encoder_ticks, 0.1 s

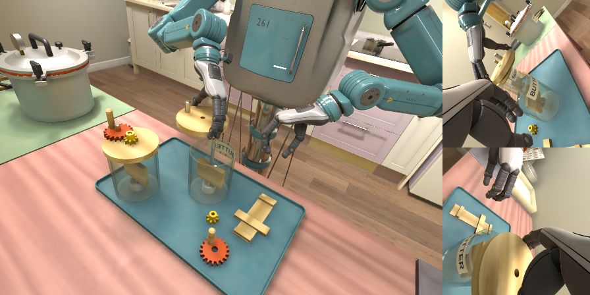R joints 47 21 -63 110 32 -76 5, 435 -4 225, 25 -15 -96, 49 87 -1, 96, tips 17 -26 116, 22 116 118, 4 115 121. L joints 7 55 -30 128 51 -47 -19, 365 179 189, 29 -5 -96, -45 87 -18, 31, tips 15 -24 124, 21 -70 125, 4 -70 125. Torso joints 519. Base. Camera 845 303 532, -69 -41 -60, -58 81 11
2587,2282,1336,3300,2408,1189,2107,96,17,-26,116,22,116,118,4,115,121,2126,2671,1706,3505,2625,1516,1828,31,15,-24,124,21,-70,125,4,-70,125,519,0,0,2048

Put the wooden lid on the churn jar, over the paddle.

2594,2191,1316,3233,2330,1157,2172,96,13,-17,119,20,93,125,5,99,124,2126,2670,1706,3506,2623,1515,1829,31,15,-24,124,21,-70,125,4,-70,126,519,0,0,2048
